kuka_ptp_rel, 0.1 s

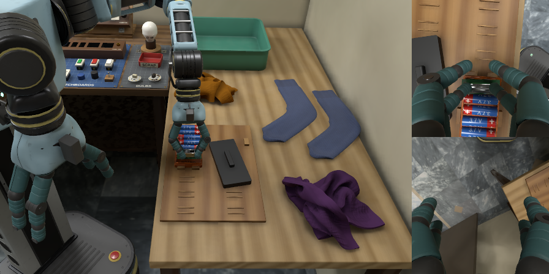R joints 122 43 -101 100 -65 97 147, 446 -163 294, 0 0 -100, 0 100 0, 112, tips 19 -66 131, 19 66 131, -19 66 131, -19 -66 131. L joints 103 75 -121 127 -96 48 -95, 424 209 71, 25 -35 -90, -83 -56 -1, 21, tips 19 19 131, 19 -18 131, -19 -21 132, -19 21 132. Torso joints 665. Base. Camera 775 -356 691, -36 67 -65, 87 50 3

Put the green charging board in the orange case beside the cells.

L: GRIP(21.5)
L: SET_middle({middle_x 0.0, middle_y 1.0, middle_z -0.4})
L: SET_ring({ring_x 0.0, ring_y -1.3, ring_z -0.2})
